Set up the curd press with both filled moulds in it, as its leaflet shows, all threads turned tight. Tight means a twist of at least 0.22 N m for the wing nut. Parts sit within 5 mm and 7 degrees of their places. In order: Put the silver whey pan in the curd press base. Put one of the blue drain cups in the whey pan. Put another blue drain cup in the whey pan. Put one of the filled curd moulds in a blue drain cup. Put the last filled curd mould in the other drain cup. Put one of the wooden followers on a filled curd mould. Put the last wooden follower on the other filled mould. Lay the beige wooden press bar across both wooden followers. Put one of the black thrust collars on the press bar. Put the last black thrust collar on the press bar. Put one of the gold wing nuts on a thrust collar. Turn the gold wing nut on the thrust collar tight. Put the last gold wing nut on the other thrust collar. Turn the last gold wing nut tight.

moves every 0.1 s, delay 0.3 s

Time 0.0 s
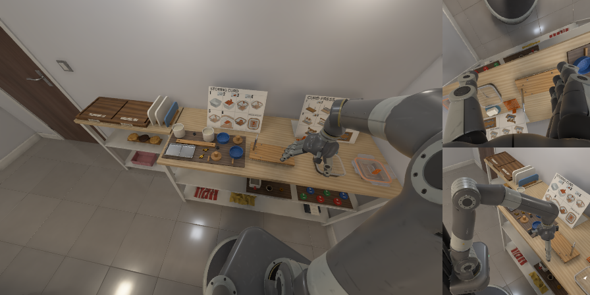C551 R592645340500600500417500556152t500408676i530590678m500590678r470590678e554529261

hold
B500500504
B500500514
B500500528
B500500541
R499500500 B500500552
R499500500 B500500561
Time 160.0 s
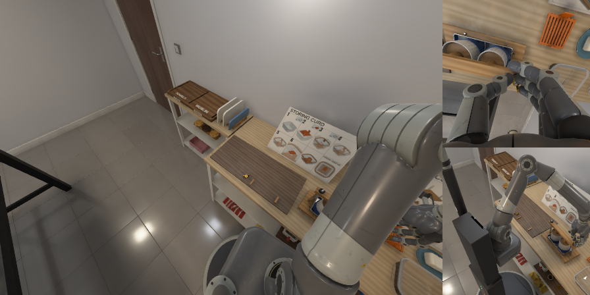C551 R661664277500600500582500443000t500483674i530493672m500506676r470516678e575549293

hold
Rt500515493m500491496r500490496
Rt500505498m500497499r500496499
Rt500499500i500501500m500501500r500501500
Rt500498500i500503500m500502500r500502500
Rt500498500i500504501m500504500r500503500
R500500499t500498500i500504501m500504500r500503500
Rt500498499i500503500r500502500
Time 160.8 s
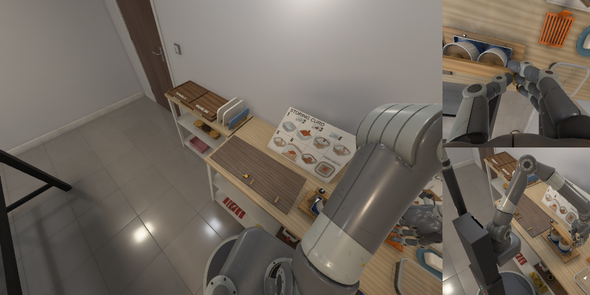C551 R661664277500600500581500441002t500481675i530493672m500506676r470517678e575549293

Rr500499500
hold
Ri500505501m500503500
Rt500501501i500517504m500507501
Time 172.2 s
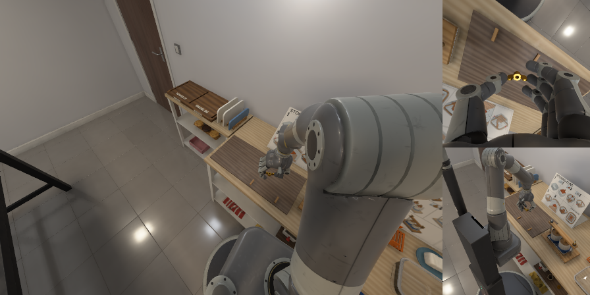C551 R564671342499600501404499529039t500469675i530527677m500532678r470525677e537534276

R542475481499517499500
R542476481499516499500
R544477480499516499500
R545480480499516499500
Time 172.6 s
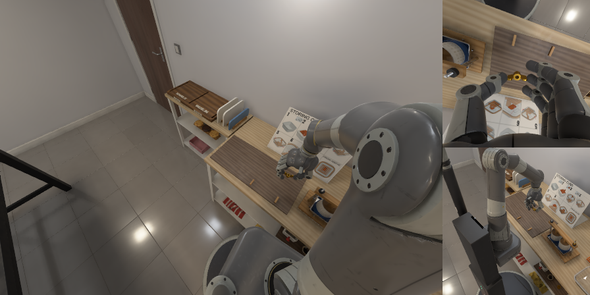C551 R581659334499600501414499552039t500469675i530527677m500532678r470525677e544530265

R543485481499515500500
R540491482499514500500e503502507
R532500485499512499500e501503513
R523508490500509499500e501504515
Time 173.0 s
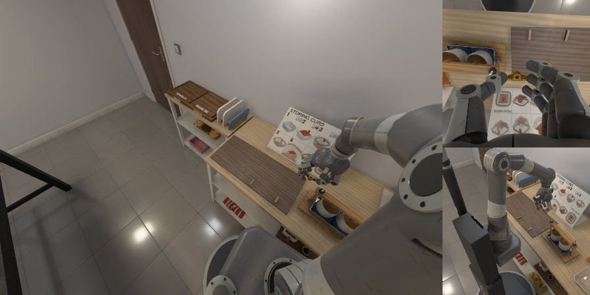C551 R600649325500600500430500571039t500469675i530527677m500532678r470525677e549528258

R514511494500506499500
R506511497500504499500
R501506499500502500500
hold
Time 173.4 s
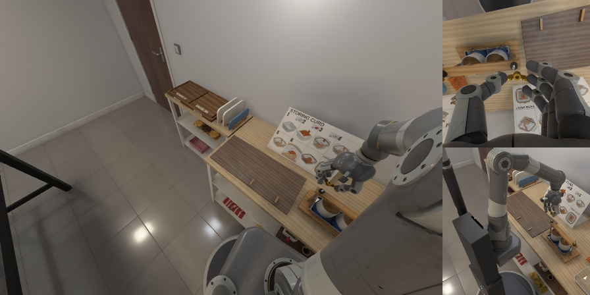C551 R615648318500600500444500583039t500469675i530527677m500532678r470525677e550529263

hold
hold
R500500500
hold
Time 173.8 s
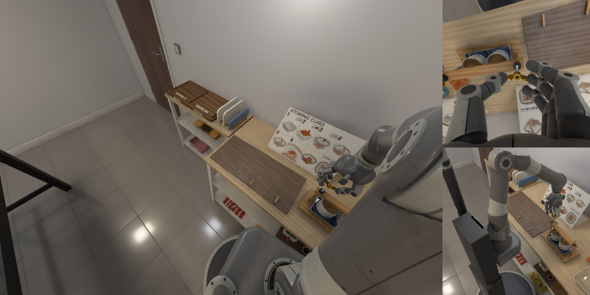C551 R616651317500600500447500585039t500469675i530527677m500532678r470525677e550530266

hold
R500506500
R500513500
R500514500
R499512500
R499509499
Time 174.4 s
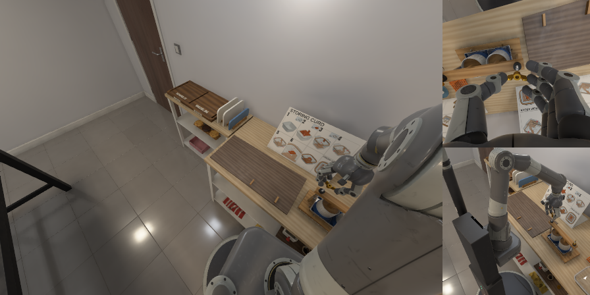C551 R616653317500600500447500585039t500469675i530527677m500532678r470525677e550530267

R500508499
R500508500
R500508501
R500508500
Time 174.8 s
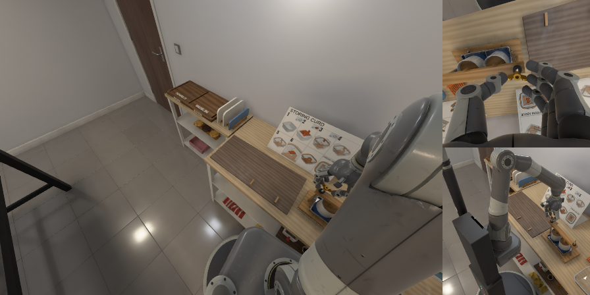C551 R616658317500600500447500585039t500469675i530527677m500532678r470525677e551532270

R500508500500500499500
R500505499
hold
hold
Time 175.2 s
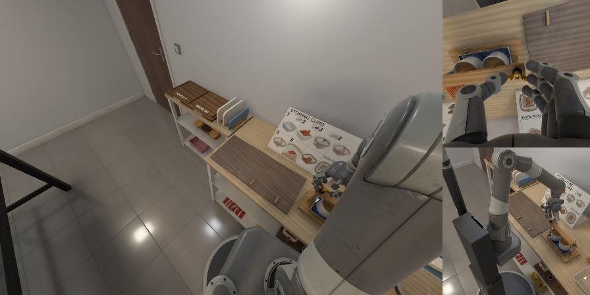C551 R616662317500600500447500585039t500469675i530527677m500532678r470525677e551533273

Rt500504499i500499500m500493499r500499500
Rt500501500m500498500r500499500
Rt500499500i500501500m500501500r500501500
Rt500498500i500503500m500502500r500503500
Rt500496500i500505500m500503500r500505500
Rt500495500i500505500m500504500r500505500
Rt500494500i500506501r500508501
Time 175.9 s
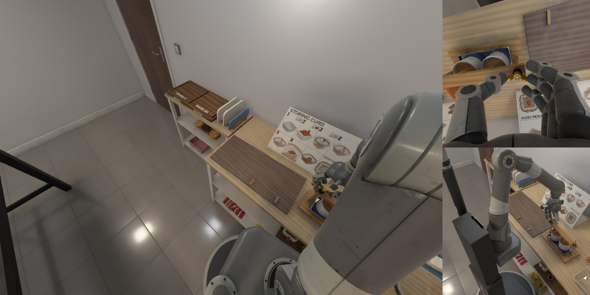C551 R616663317501600500447501585041t500469676i530527677m500533679r470524677e551533273

Ri500505501m500501500r500507501
Rr500506501
Ri500502500
R501500502
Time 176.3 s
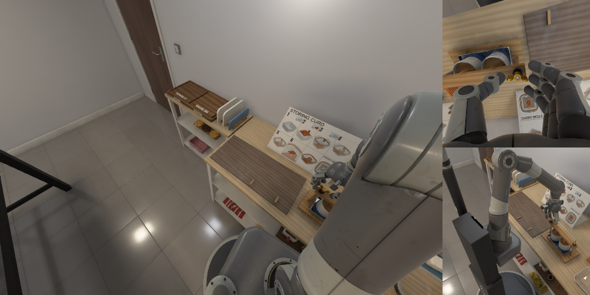C551 R616663317501600500447501585050t500464676i530532677m500537679r470530677e551533273

R505500507i500501500
R507500513
R503500517
R497500516
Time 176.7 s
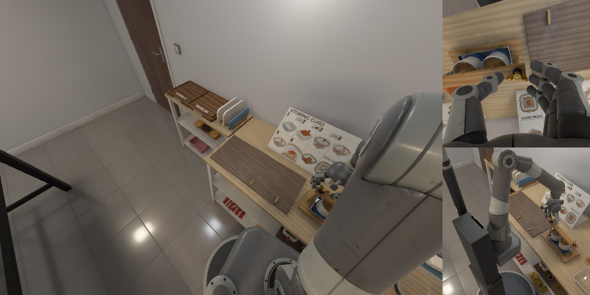C551 R616663317501600500447501585052t500462676i530536678m500537679r470536678e551533274

R494499506
R493500495
R490500489
R486500488
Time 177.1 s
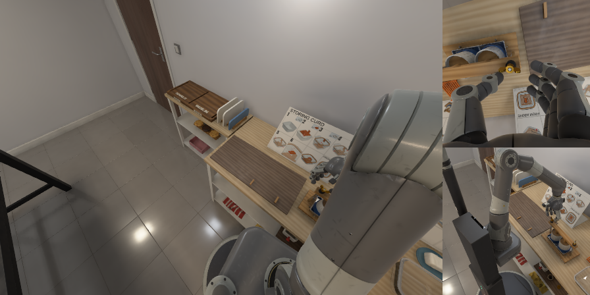C551 R617663324500600499447501585052t500461676i530536678m500537679r470536678e552535279

R481500493500500501500e493495488
R479500501e491497492
R482500511500500500500e492499499
R487500517t500501500
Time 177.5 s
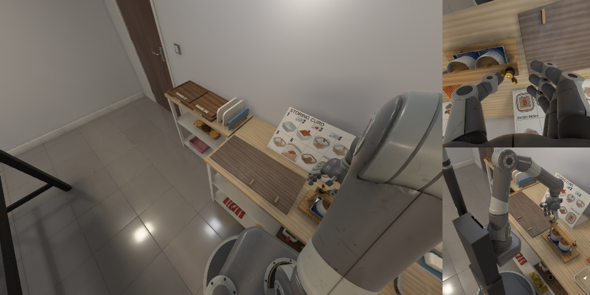C551 R613663320501600500447500585052t500462676i530536678m500537679r470536678e550533274

R495500521
R504500521t500503500
R513501517
R521500511t500503500
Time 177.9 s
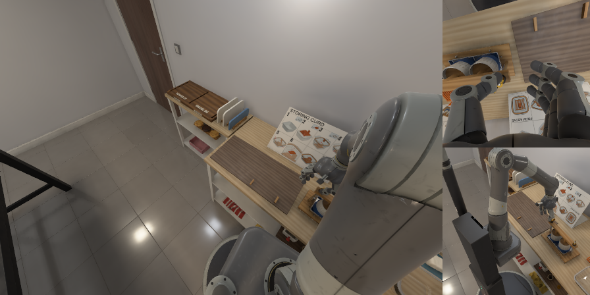C551 R606663324500600500447500585055t500459676i530536678m500537679r470536678e547533273

R523500501
R522500492
R516500484
R509500479t500497500
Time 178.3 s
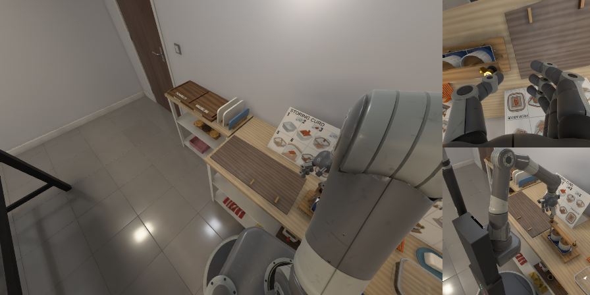C551 R610663331500600499447501585051t500462676i530536678m500537679r470536678e548536280

R499500477
R490500480t500496500
R483500487t500496501e492493486
R479500496e490495489
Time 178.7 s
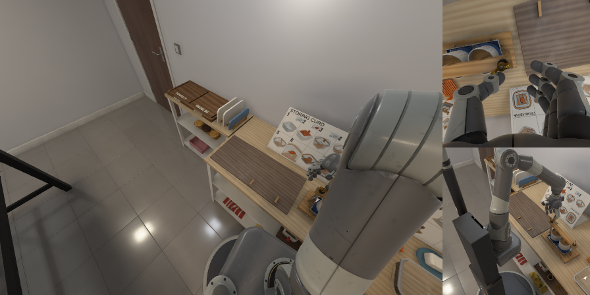C551 R616663326500600500447500585049t500465676i530536678m500537679r470536678e551535279

R479501506t500498500
R483500513
R491500519t500501500
R499501522t500503499
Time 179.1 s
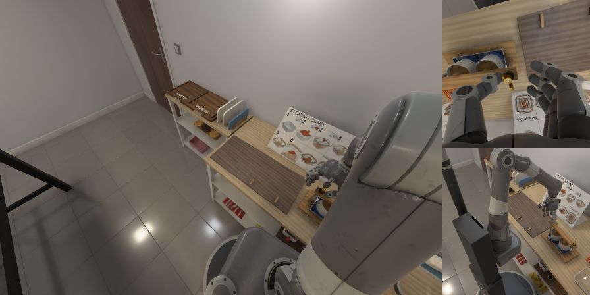C551 R610663320500600500446500584054t500460676i530536678m500537679r470536678e549532273

R508501520t500505499
R517500515
R523500507t500503500
R524500498t500502500
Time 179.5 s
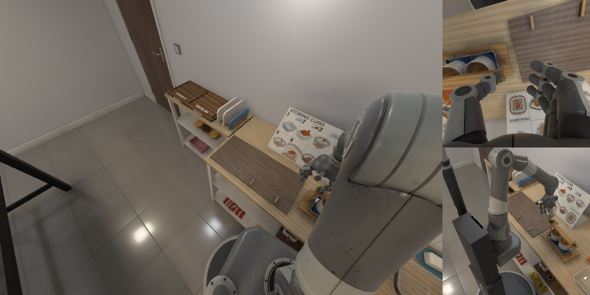C551 R605663327500600500447501585056t500457676i530536678m500537679r470536678e547534276

R520500488
R513500481
R504500478t500497501e501495489
R495500478t500496501e497493486
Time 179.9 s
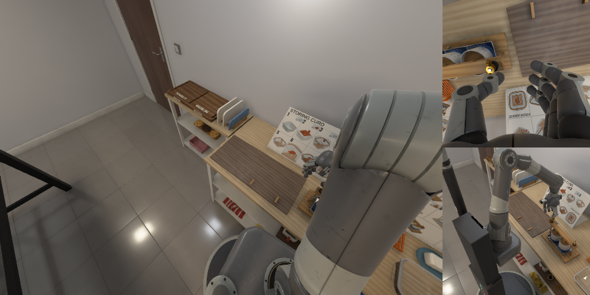C551 R613663330500600499447501585050t500464675i530536678m500537679r470536678e550537281

R486500484t500496501
R481500490500499500500t500496501
R478500499500496500500
R478500507500493500500t500499500
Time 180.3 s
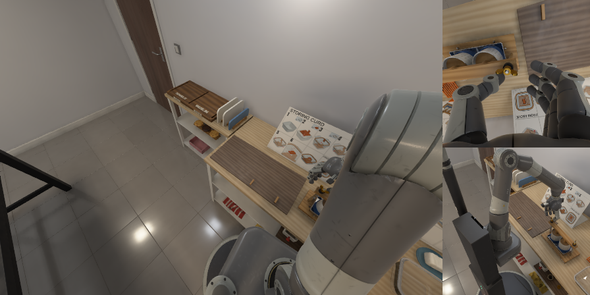C551 R615664322500600500446500584050t500464676i530536678m500537679r470536678e551534277

R484500515499491500500
R491500519499491500500t500502499
R501501519500491501500t500504499
R510500517501490500500
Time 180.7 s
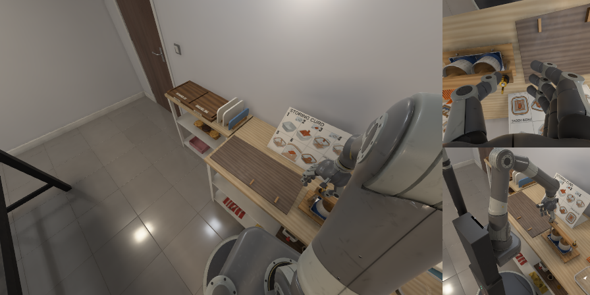C551 R606664321500600501441500581055t500458677i530536678m500537679r470536678e548532271

R519500511501489500500t500503499
R522500501500489500500t500502500
R520500491500490500500
R515500482501490500500t500498501
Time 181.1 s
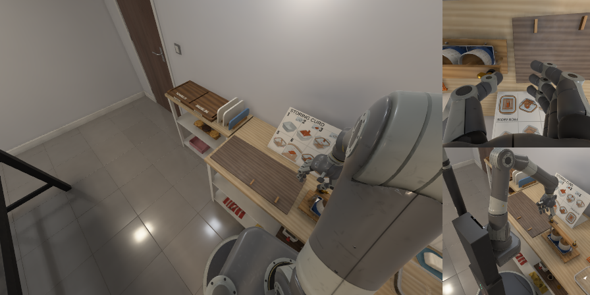C551 R606664329500600500431500572053t500461676i530536678m500537679r470536678e549534276

R507500476501490500500
R499500474500490500500t500496501e500493483
R489500478500490500500
R481500484500491500500t500497500
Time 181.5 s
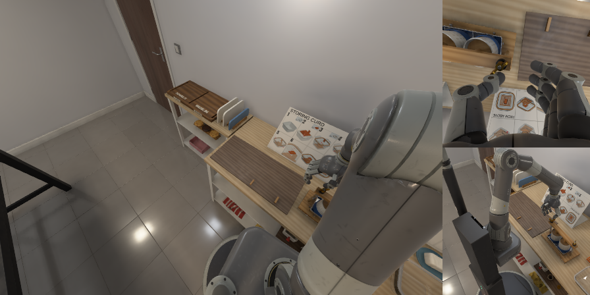C551 R613664326500600500420500560049t500465675i530536678m500537679r470536678e553534276

R478500492499491500500t500498500
R478500501499491500500
R482501510500491500500t500501500
R488501516500490500500t500503500
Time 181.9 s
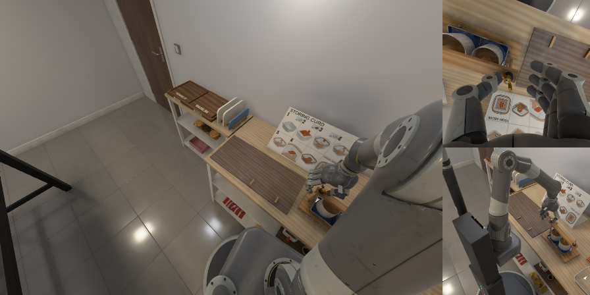C551 R609664317500600501412500547054t500460676i530536678m500537679r470536678e552531267

R497500518500490500500
R507500520500490500500t500504499
R516500514500490500500
R521500505500489500500
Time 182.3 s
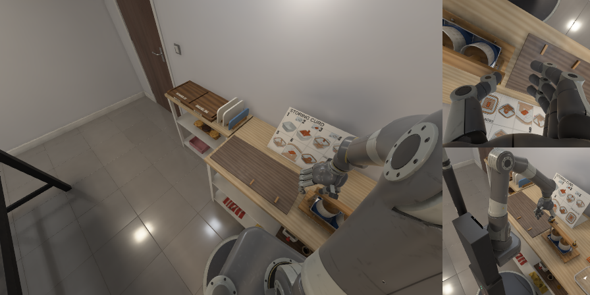C551 R601664320500600500406500534055t500458676i530536678m500537679r470536678e551530266

R522500495501489501500
R521500487501490501500
R514500479500491500500t500497501
R506500475500491499500t500496501
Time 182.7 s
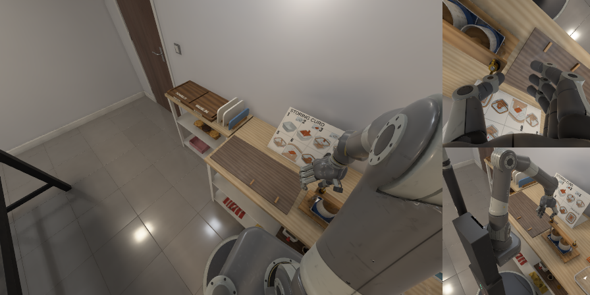C551 R606664325501600499402501520050t500464675i530536678m500537679r470536678e552532271

R498500478500492500500
R493500482500493500500
R492500489500495500500t500499500
R494500494500497500500
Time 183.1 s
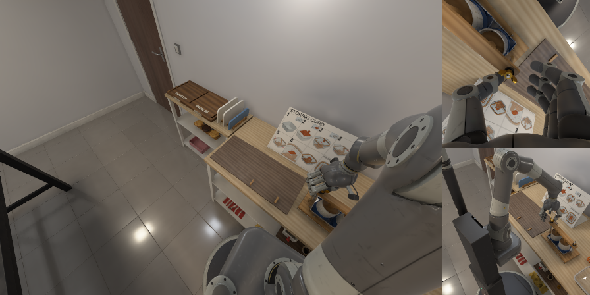C551 R612664317500600500400500504051t500462676i530536678m500537679r470536678e555531267

R502500499t500502500
R510500503t500503500
R516499505t500503500
R517499505e502505515
